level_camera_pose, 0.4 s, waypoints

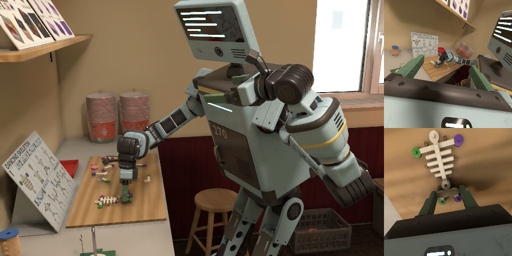R -281 672 1427, -12 99 -2, -13 0 99, 54. L 79 174 1000, -70 16 70, 65 -27 71, 110. Base. Camera 1528, 0 27 96, 100 2 0
R430668607488599498487500599054 L520543500430516570565473571110 B500500500

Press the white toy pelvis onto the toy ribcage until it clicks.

R430671607488599498487500599044
